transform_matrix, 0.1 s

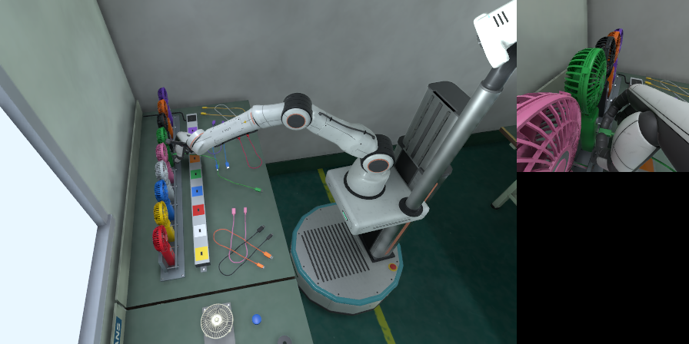R 826 -398 59, 50 -7 -87, -10 -99 2, 0, tips 26 52 154, 28 80 156, 9 64 89, -15 61 79, -32 59 72. Base. Camera 675 661 1137, -15 -62 -77, -97 24 -1
matrix: 0.862 -0.102 0.497 0.826 -0.079 -0.995 -0.066 -0.398 0.501 0.018 -0.865 0.059; gripper: 0.000; thumb: 0.026 0.052 0.154; index: 0.028 0.080 0.156; middle: 0.009 0.064 0.089; ring: -0.015 0.061 0.079; little: -0.032 0.059 0.072
base: 0.000 0.000 0.000

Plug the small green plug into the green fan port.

matrix: 0.861 -0.110 0.496 0.827 -0.087 -0.994 -0.070 -0.398 0.501 0.017 -0.866 0.059; thumb: 0.029 0.065 0.148; index: 0.029 0.067 0.149; ring: -0.014 0.061 0.079; little: -0.030 0.059 0.073
